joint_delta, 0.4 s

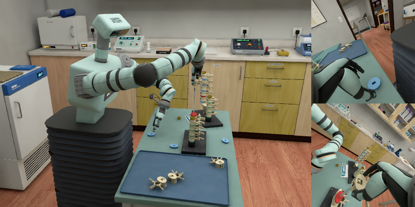R joints 111 43 -69 75 143 -81 6, 545 23 317, -13 3 -99, 25 97 0, 25, tips 13 14 104, 13 65 105, 6 38 53. L joints 54 47 -55 121 101 -71 23, 338 19 50, -36 -10 -93, -24 97 -1, 35, tips 13 -6 104, 13 -72 105, 5 -36 62. Torso joints 179. Base. Camera 666 -1331 724, -21 91 -36, 97 22 -1

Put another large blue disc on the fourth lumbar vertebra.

R490490504498498501482485t501518496i502483497m500500500 L498499501500498499500500t500500500i500500500m500500500 B500500500
